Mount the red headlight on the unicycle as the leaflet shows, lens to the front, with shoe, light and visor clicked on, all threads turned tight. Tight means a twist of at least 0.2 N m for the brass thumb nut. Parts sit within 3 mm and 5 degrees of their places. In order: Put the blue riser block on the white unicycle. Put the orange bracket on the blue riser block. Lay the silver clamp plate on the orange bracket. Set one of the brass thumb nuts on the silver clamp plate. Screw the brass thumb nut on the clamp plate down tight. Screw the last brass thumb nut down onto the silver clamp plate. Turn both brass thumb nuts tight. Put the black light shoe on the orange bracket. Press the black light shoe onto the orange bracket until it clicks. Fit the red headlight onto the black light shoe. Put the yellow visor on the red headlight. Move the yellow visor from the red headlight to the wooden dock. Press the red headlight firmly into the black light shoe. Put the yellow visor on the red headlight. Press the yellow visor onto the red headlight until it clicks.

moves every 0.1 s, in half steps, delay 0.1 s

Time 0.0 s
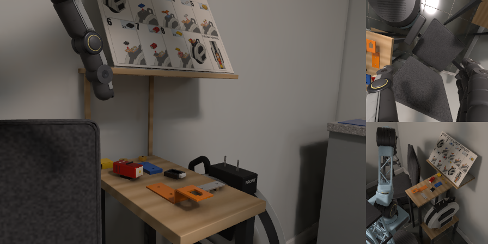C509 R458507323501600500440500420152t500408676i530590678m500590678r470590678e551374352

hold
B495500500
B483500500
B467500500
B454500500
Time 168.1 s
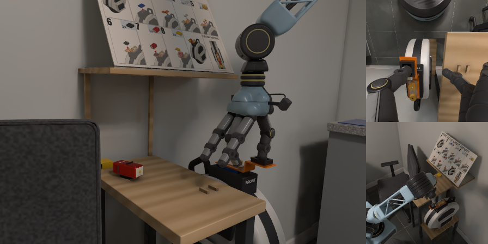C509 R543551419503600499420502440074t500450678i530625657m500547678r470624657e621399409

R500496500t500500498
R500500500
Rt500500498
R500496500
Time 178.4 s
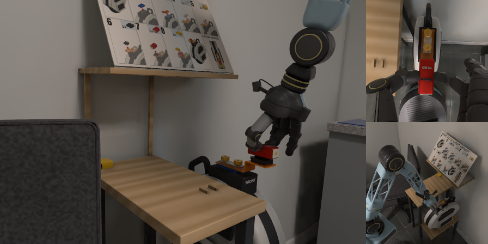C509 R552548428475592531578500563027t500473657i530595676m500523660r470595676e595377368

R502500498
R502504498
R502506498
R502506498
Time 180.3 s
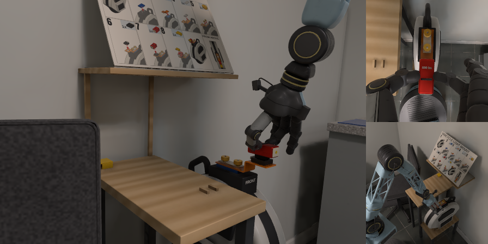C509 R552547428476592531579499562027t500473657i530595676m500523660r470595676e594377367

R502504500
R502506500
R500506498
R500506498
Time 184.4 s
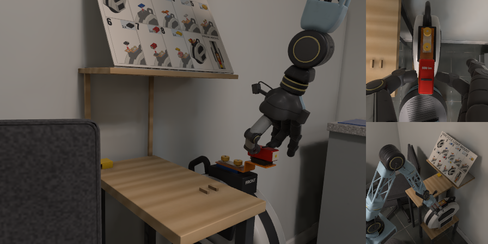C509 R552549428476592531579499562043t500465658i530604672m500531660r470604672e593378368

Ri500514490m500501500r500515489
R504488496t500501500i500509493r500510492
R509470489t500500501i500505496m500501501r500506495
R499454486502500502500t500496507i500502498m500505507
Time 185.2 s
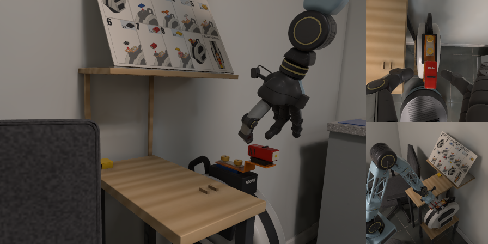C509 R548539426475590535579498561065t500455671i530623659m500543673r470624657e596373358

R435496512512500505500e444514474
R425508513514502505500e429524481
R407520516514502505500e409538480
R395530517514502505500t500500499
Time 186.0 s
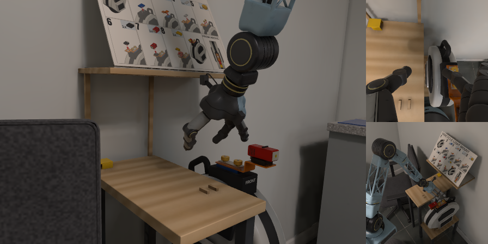C509 R511546433470581551581493559074t500450675i530622659m500548678r470624657e563387349

R390532521514504507500
R390526523514504507500
R388520523514502505500
R390512527512502505500e421580447
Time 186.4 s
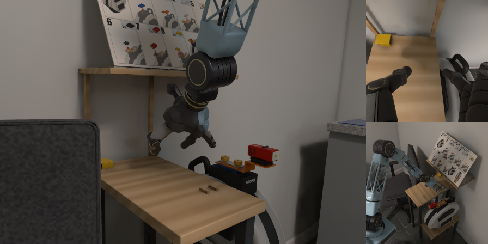C509 R489552438468575559582491556074t500450675i530622659m500548678r470624657e544402341

R390508527512502505500e428584443
R390506525512504505500
R396504525512504505500
R414502520510502505500
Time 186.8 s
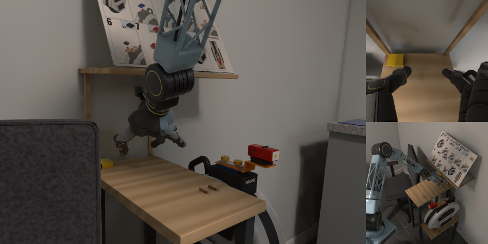C509 R466553443468569565584489554074t500450675i530622659m500548678r470624657e529418331

R441502516
R469502510504500502500
R490500505
R500500502502500502500
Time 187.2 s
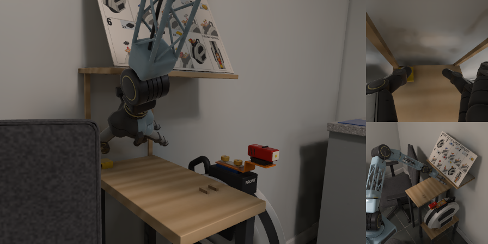C509 R455554446467566567584488553074t500450675i530622659m500548678r470624657e521430325

hold
hold
R500500500
hold
R500504500
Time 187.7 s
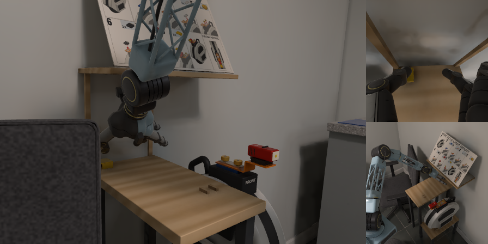C509 R455554446467566568584488553074t500450675i530622659m500548678r470624657e521431325

R500516500
R500526500
R498526500
R498518498
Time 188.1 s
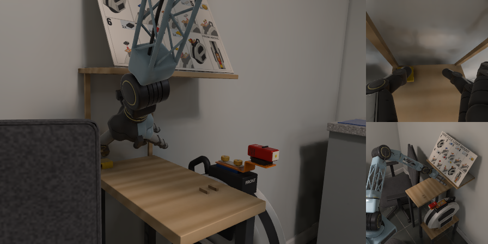C509 R455556446467566568584488552074t500450675i530622659m500548678r470624657e520432325

hold
hold
Rt500499501
hold
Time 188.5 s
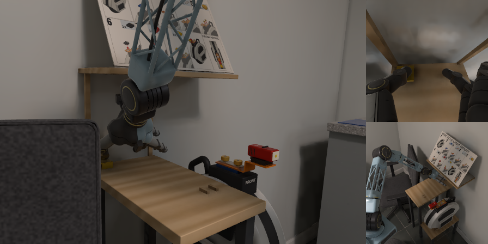C509 R455558446467565568584489552074t500451675i530622659m500548678r470624657e520434326

R504504498
R510504495
R521504485
R534504472t500499500
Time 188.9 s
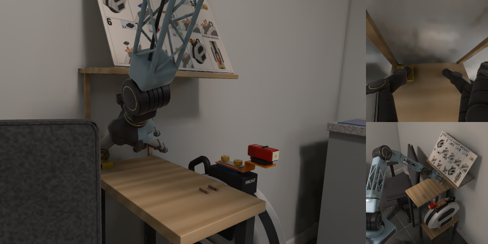C509 R456558446466565568584489552074t500451676i530622659m500548678r470624657e520433326

R545506463
R551506459
R551506459
R551506459
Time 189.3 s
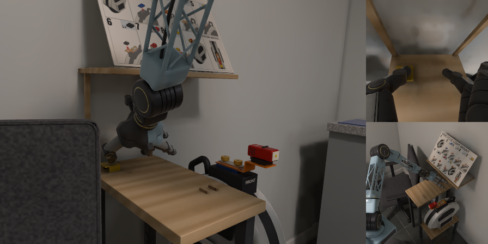C509 R463558439466565568584490552075t500450676i530622659m500548678r470624657e523427323

R551506459e510480469
R553506459e510482469
R551506459e512482471
R551506459
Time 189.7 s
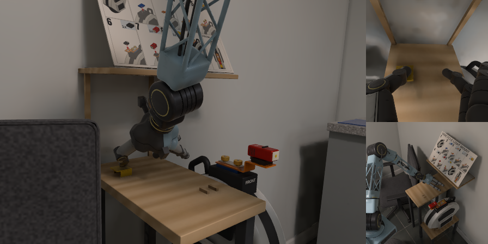C509 R473558431466565568585490552075t500449676i530622659m500548678r470624657e526422319

R551506457t500501500
R553506459
R553506459
R551506459
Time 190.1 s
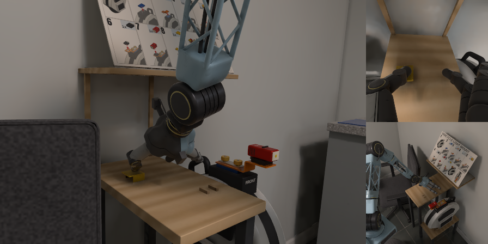C509 R483558423466565568585490552075t500450676i530622659m500548678r470624657e530417316

R549506459
R544506465
R536506472e504498474
R521506485e499502478
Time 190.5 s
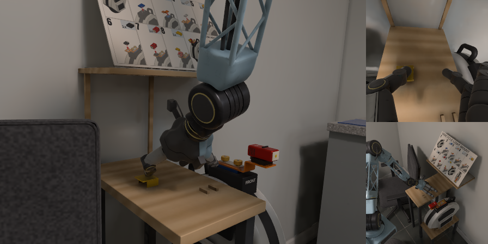C509 R492558415466565568585490552075t500450676i530622659m500548678r470624657e533412313

Re497504486
hold
R502506500
R504498496
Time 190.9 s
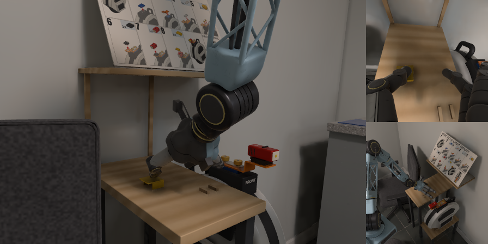C509 R495558413466565568584490553074t500450676i530622659m500548678r470624657e533412311

R507482490
R507468486500496494500t500503497i500502498m500497498
R505464486499486488500t500506492m500494493
R503476492498470476500t500509487m500491488
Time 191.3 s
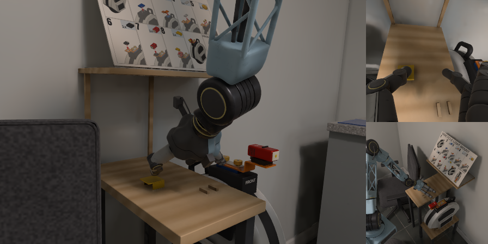C509 R495555411466566567584488553072t500451675i530622659m500547677r470624657e536409309

R494490498495454462500t500509485i500503497m500493488
R488500499491446451500t500504494
R486502503487444449500t500501498m500497494
R484502503485446451500
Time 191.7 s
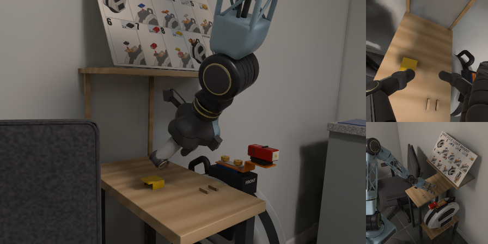C509 R495552410466576555561473575052t500462661i530621660m500537664r470624657e543400318

R486500505485452457500t500500499
R486500503486458463500t500501497
R486502501486460465500t500501501m500497499e525492582
R484502501482456467500t500504503i500501499m500491497r500495505e517502577
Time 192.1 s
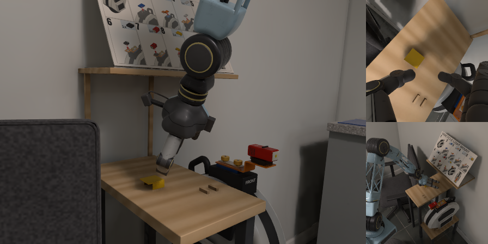C509 R492553410477590537521467592049t500462659i530621661m500534660r470624657e550394336

R482504501478450466500t500501499i500504496m500501500r500501500
R480506501478446468500r500501499
R482508503480442473500m500505501
R480508499481438479500t500499499r500502498
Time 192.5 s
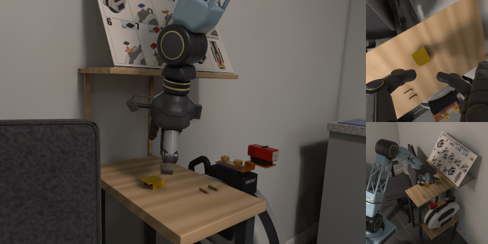C509 R489554410489597520482479596045t500464659i530620661m500533660r470623658e553396352

R482508501483434483500
R484506501487442489500r500504496
R490506499492466495500
hold
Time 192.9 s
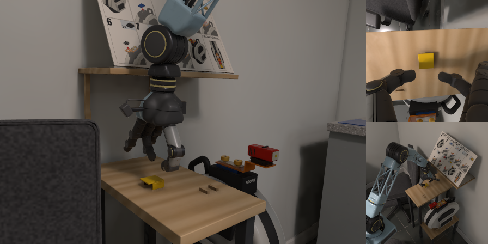C509 R485556409497600505440494580048t500463658i530620661m500535660r470622659e555401367

hold
hold
R500518500
R500532500500500502500
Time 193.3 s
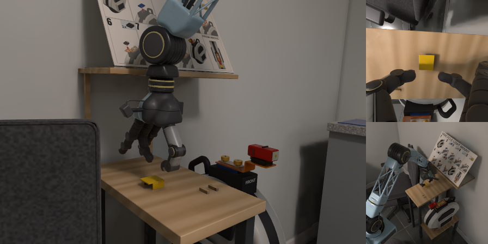C509 R485556409497600504436495577048t500463658i530620661m500535660r470622659e555401369

R500540500
R500534502
R500528500
R500526500
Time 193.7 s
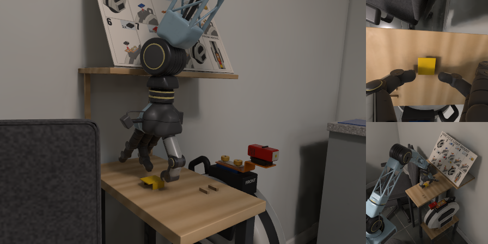C509 R485563409496600504436495577048t500463658i530620661m500535660r470622659e553405371

R500516500
hold
hold
Rt500501500m500498500r500503498
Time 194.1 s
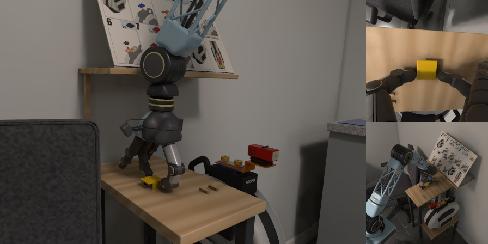C509 R484566409496600504436495577048t500463658i530620661m500535660r470622659e551407372

Rt500505500m500495500
Rt500508500m500491500
Rt500510500m500495500
Rt500502500m500499500
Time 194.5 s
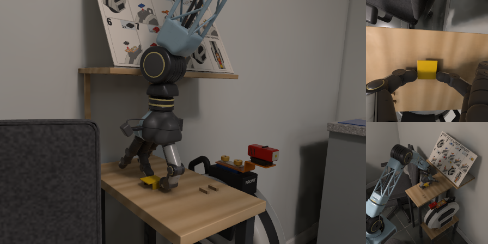C509 R485566409496600504436495577038t500468658i530620661m500529660r470624657e551407372

Rt500502499i500504497m500495498r500498502
Rt500504497i500499500m500489495r500493506
Rt500507496i500495504m500485494r500493506
Ri500492506r500492506
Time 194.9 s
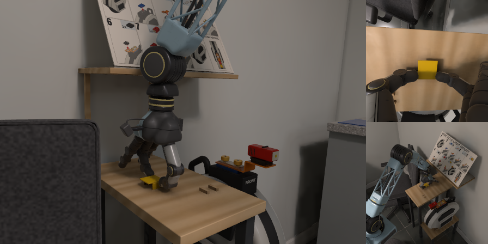C509 R485566409496600504436495577036t500469658i530620661m500528659r470621661e551407372

Rt500508497i500492506r500492506
Ri500492506r500492506
Ri500492505r500492505
Ri500492505r500492505
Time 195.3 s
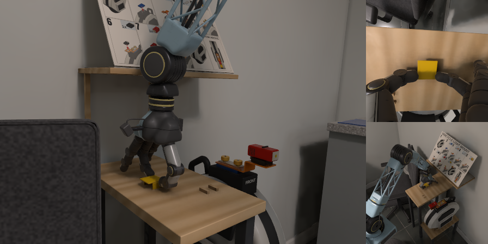C509 R485566409496600504436495577035t500470658i530611668m500528659r470611668e551407372

R500496500i500493504r500492505
R500482500i500493504r500492505
R502466500500498500500
R514456503500486500500
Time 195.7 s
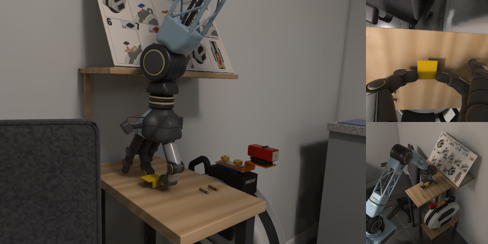C509 R484564409496600504436495577035t500470658i530601674m500528659r470601674e552406371

R530456506502472500500i500497501r500498501
R557456514502450500500
R579458517502434502500
R591462522500430502500i500497501r500499500
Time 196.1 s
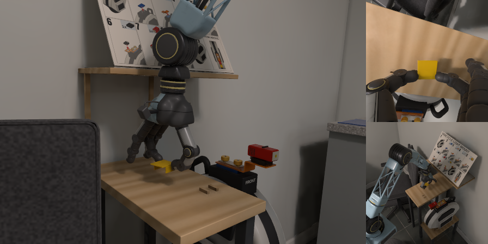C509 R492555411495600504419493558035t500470658i530598675m500528659r470599675e560399372

R591468520500434500500
R587472518500436500500r500498500
R585474518500438500500r500497501
R585476522498442500500
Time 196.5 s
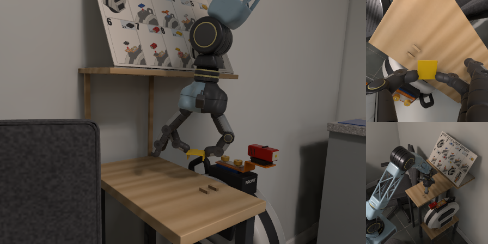C509 R511549414492600501401492513035t500470658i530595676m500528659r470596675e580390380

R581478519498444500500
R581480517498444500500
R581480517500442500500
R583482518500442500500
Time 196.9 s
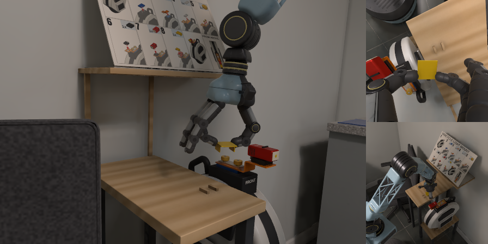C509 R527544418491600498404491473035t500470658i530595676m500528659r470595676e597386386

R581488515498446500500
R565494512498456500500
R546500509498470500500
R522500503500484500500
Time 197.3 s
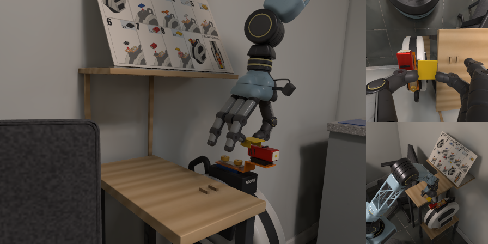C509 R542542421492600494420490441035t500470658i530595676m500528659r470595676e612384389

hold
R500500500500500498500
hold
hold
